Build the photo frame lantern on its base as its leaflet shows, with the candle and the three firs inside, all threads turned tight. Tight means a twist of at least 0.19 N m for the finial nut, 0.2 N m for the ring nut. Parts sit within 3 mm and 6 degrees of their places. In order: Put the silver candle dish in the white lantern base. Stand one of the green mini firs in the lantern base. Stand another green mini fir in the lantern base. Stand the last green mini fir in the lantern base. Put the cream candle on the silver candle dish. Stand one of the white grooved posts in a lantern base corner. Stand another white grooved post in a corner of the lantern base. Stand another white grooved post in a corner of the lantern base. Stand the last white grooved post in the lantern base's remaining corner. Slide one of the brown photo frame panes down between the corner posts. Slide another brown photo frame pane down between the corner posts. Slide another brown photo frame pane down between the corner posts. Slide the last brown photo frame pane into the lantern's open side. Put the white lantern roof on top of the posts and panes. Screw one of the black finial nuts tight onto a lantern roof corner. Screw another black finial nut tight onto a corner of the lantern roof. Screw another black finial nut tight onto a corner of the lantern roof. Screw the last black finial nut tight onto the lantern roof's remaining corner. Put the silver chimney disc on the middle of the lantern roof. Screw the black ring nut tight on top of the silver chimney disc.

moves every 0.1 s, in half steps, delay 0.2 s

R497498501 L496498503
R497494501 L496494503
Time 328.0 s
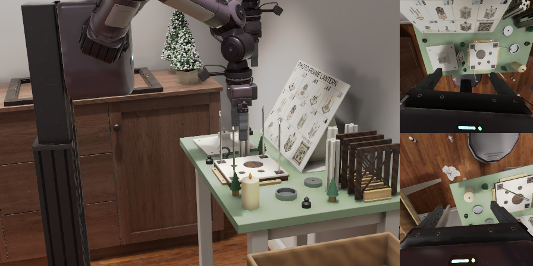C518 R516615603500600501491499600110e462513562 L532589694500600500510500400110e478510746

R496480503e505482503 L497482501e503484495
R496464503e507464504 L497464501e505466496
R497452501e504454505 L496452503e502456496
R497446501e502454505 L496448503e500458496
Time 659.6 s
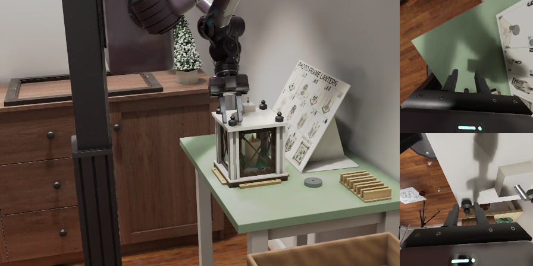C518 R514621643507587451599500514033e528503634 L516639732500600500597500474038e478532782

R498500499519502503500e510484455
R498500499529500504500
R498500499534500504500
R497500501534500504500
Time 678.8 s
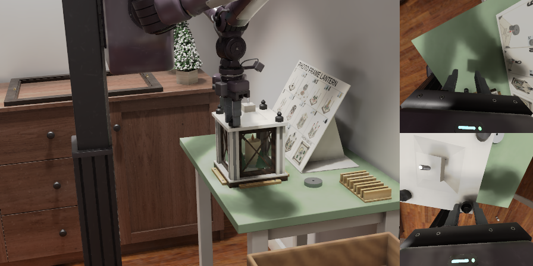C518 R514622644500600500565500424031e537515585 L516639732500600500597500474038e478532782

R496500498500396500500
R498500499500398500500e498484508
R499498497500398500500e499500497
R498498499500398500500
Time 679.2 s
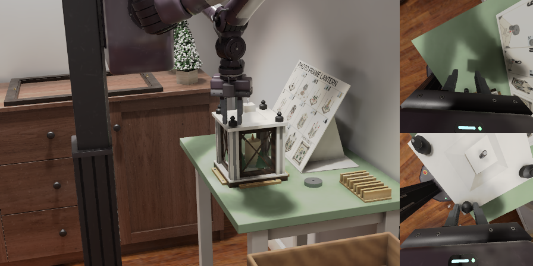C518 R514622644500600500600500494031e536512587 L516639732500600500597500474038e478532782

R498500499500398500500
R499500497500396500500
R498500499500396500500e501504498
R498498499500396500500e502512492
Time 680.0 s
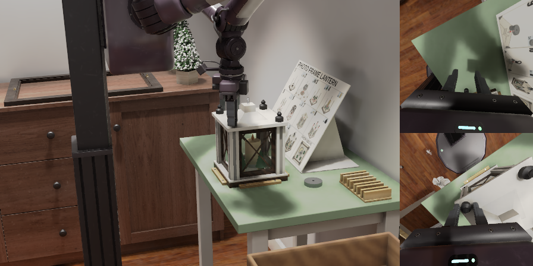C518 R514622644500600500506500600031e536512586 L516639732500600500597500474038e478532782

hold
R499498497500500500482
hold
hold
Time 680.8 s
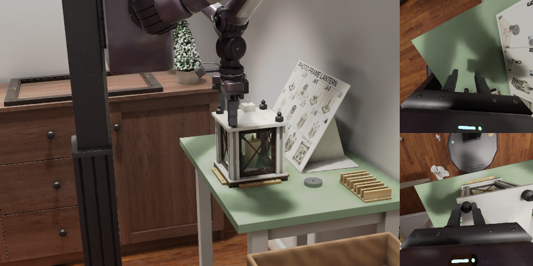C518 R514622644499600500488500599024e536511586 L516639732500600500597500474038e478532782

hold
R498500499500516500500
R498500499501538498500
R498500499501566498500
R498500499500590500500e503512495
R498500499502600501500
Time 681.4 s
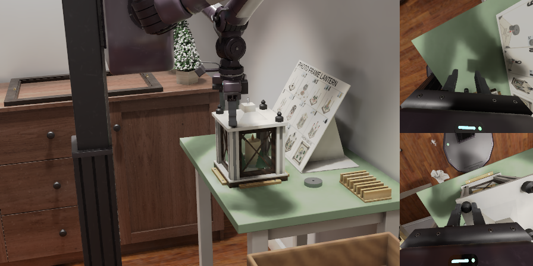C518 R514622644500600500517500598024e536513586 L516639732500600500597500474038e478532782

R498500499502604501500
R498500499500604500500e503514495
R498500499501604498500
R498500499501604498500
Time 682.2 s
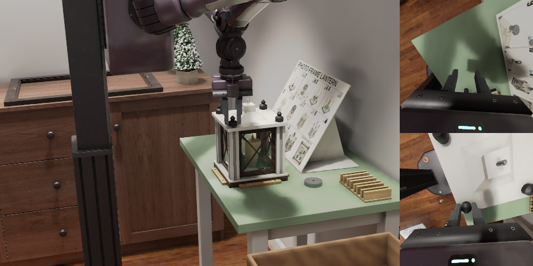C518 R514622644500600500598500482024e537519583 L516639732500600500597500474038e478532782

R496500498501604498500e501512498
R496500498500604500500
R496500498500602500500
R496498498500602500500
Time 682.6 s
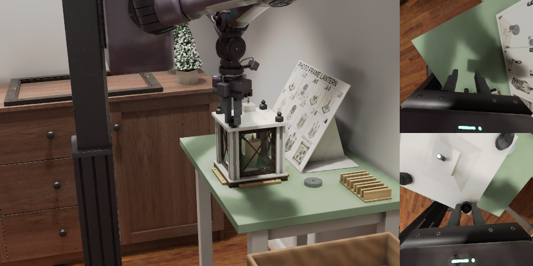C518 R514622644500600500555500417024e537522582 L516639732500600500597500474038e478532782

R496498500502604501500e499510497
R496498500502604501500
R496498500502602501500
R496498500503604499500
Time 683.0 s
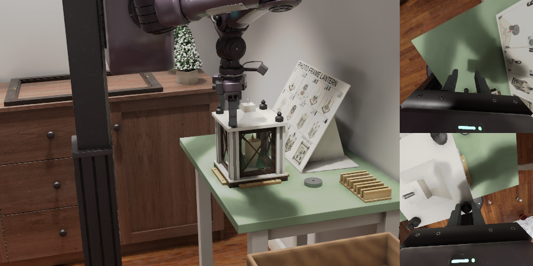C518 R514622644500600499480499402024e537525581 L516639732500600500597500474038e478532782

R497498501501604498500e501508498
R497498501502604501500e498486504
R497498501502604501500e498484499
R497498501500604500500
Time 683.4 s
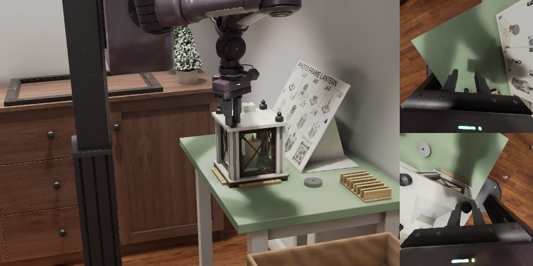C518 R514622644500600500416500446024e537526580 L516639732500600500597500474038e478532782

R497498501500602500500
R497498501501602498500e501510494
R497498501501604498500e501492498
R497498501501604498500e500484504
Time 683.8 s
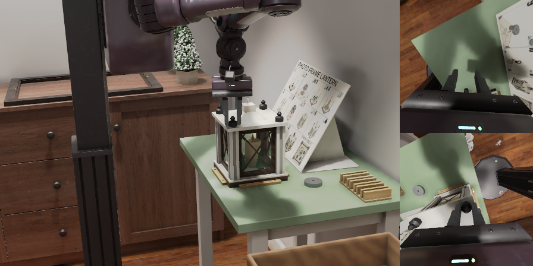C518 R514622644500600499402500522024e538527580 L516639732500600500597500474038e478532782

R497498501501596498500
R497498501500560500500
hold
hold
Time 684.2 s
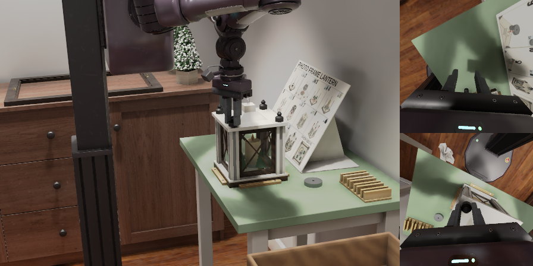C518 R514622644500600499436500577024e538526580 L516639732500600500597500474038e478532782

hold
R497498501501500498510
R497498501501500498507
hold
hold
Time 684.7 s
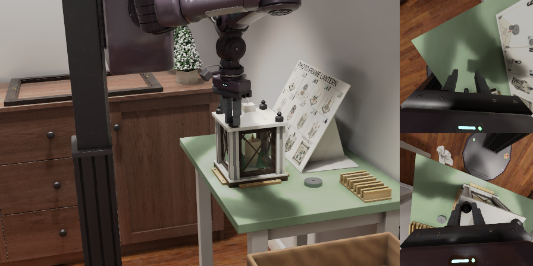C518 R514622644500600500437500578024e538526580 L516639732500600500597500474038e478532782

hold
hold
R499500497500490500500
R499500497500476500500e499492502
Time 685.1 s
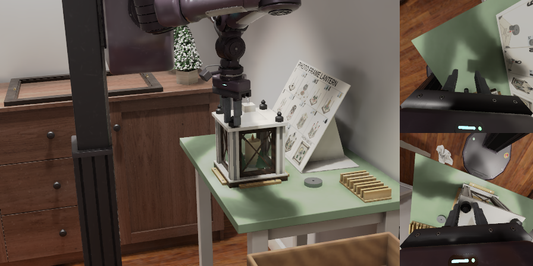C518 R514622644500600500437500578031e538526581 L516639732500600500597500474038e478532782

R499500497500452500500
R498500499500420500500
R498500499500402500500e499488506
R498500499500398500500
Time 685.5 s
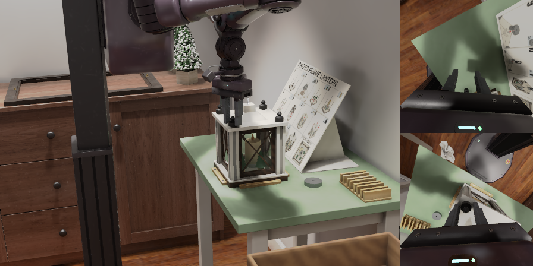C518 R514622644500600500417500557031e537525581 L516639732500600500597500474038e478532782

R496498498500398500500
R497498496498396499500e500486504
R498500499498396499500
R498500499500396500500e498484508
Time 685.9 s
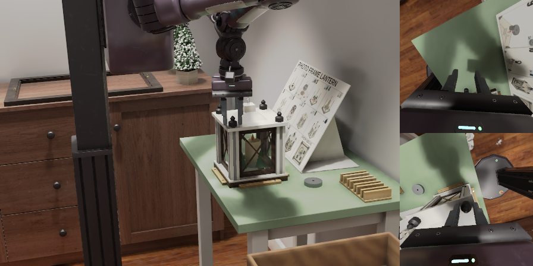C518 R514622644500600500402500482031e537522582 L516639732500600500597500474038e478532782

R498498499500398500500
R498498499500398500500
R498500499500396500500e498486508
R499500497500396500500
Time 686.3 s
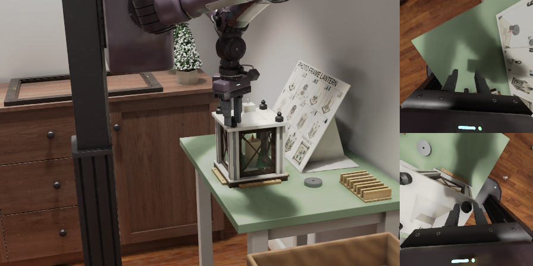C518 R514622644500600500444500417031e537519583 L516639732500600500597500474038e478531782

R498498499500398500500
R498498499500398500500e497484505
R496498498500396500500
R496500498500396500500
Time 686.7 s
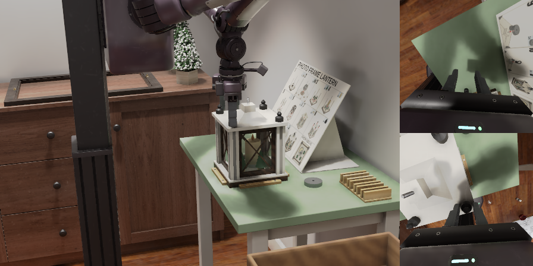C518 R514622644500600500520500402031e537515585 L516639732500600500597500474038e478532782

R498500499501398498500e497484510
R498498499501398498500
R499498497500396500500e499506493
R498500499499396502500
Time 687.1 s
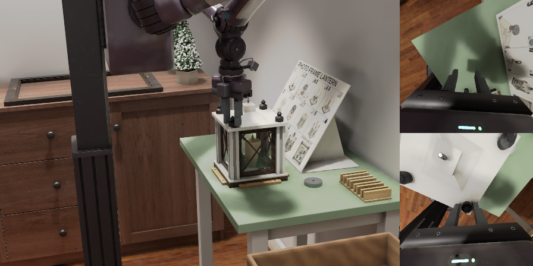C518 R514623644500600500584500445031e536511587 L516639732500600500597500474038e478531782

R499500497500398500500
R499498497501398498500
R496498498500398500500e501506498
R496500498498396499500
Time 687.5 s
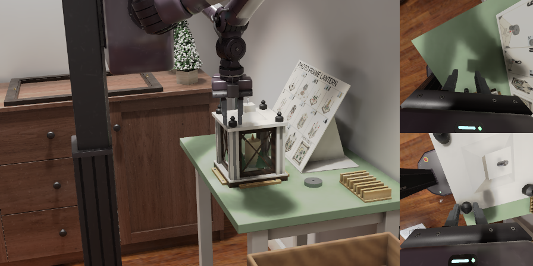C518 R514622644500600500598500522031e536511586 L516639732500600500597500474038e478532782

R498500499500396500500
R498498499500396500500
R498498499500398500500
R498500499500398500500
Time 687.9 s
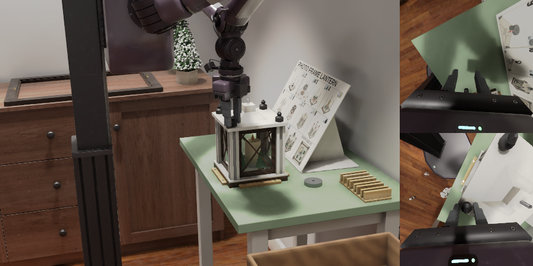C518 R514622644500600500553500585031e536511587 L516639732500600500597500474038e478531782

R498500499500420500500
R499500497498462499500
hold
R498498499500500500500
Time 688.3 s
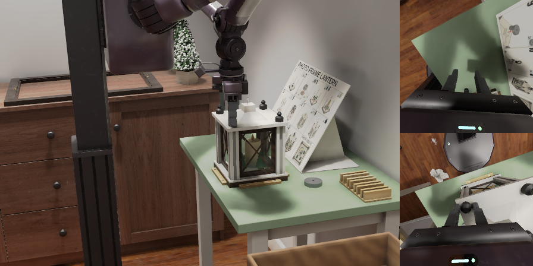C518 R514622644500600500490500600031e535509588 L516639732500600500597500474038e478531782

R498498499500500500482
hold
hold
hold
hold
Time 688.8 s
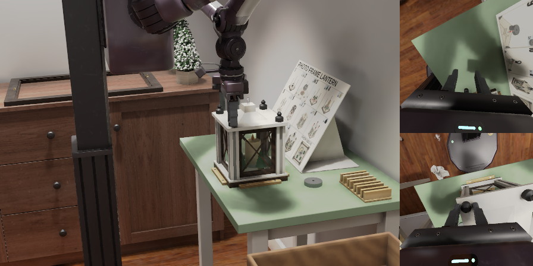C518 R514622644500600500489500599026e535509589 L516639732500600500597500474038e478531782

hold
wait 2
R498500499502518501500
R498500499502538501500
R498500499501566498500
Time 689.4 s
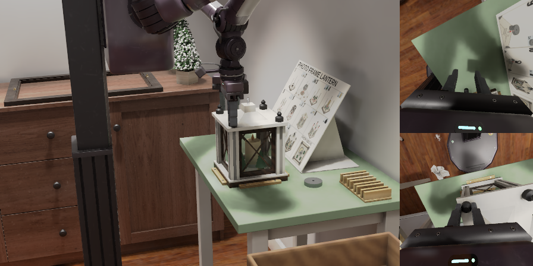C518 R514622644500600500495500600023e536509588 L516639732500600500597500474038e478531782

R498500499501590498500
R497500501503600499500e501514489
R497500501503602499500
R498500499503602499500
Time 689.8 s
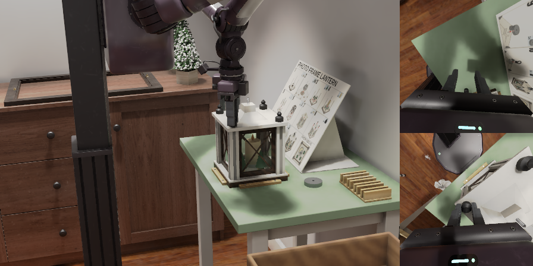C518 R514622644500600499554501584023e536512587 L516639732500600500597500474038e478532782

R498500499503602499500
R498500499501604498500e504512493
R498500499501602498500
R498500499501602498500
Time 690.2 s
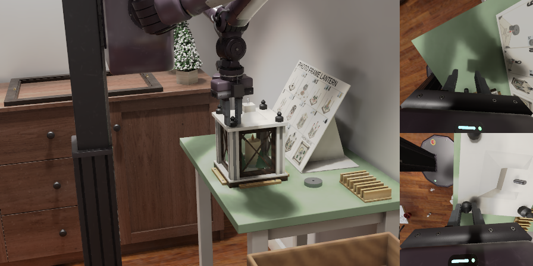C518 R514622644500600500598500521023e537516585 L516639732500600500597500474038e478532782

R498498499501604498500
R498498499501604498500e501512494
R498498499501602498500
R498498499501602498500
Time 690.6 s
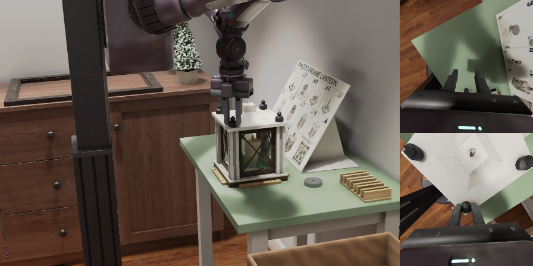C518 R514623644500600500583500445023e537519583 L516639732500600500597500474038e478532782

R498498499500602500500e502510496
R498498499500602500500
R498498499500604500500
R498498499500604500500e501512494
